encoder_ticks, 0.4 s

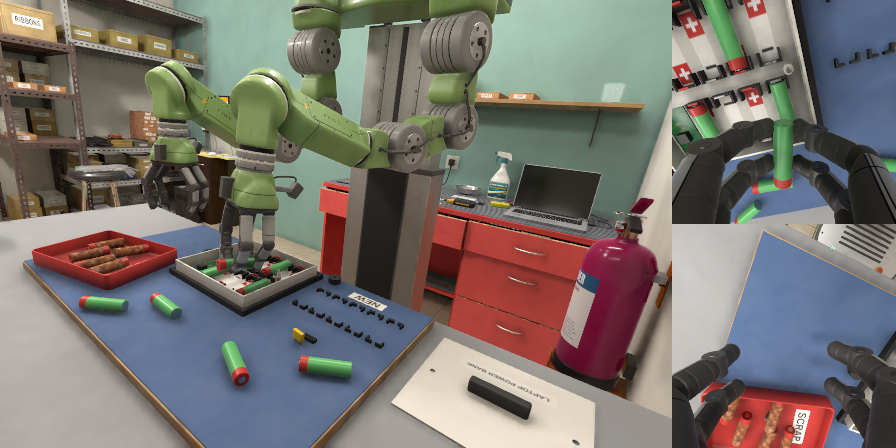R joints 6 -13 61 71 105 165 -16, 475 -240 106, 0 0 -100, -41 91 0, 77, tips 18 -46 146, 18 46 147, -18 46 147, -18 -46 147. L joints -16 -7 68 47 44 -126 -47, 538 71 84, 11 -3 -99, 30 95 1, 12, tips 19 13 147, 18 -15 147, -18 -15 146, -18 14 146. Torso joints 708. Base. Camera 878 489 314, -78 -55 -28, -59 80 9
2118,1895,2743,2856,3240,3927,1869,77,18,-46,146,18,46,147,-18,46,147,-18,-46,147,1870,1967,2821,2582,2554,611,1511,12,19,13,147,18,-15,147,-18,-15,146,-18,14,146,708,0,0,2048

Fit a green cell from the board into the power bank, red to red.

2117,1897,2741,2856,3240,3926,1870,76,18,-46,146,18,46,147,-18,46,147,-18,-46,147,1761,1908,2838,2604,2460,693,1752,0,19,-2,141,18,6,137,-18,5,138,-18,-5,138,708,0,0,2048
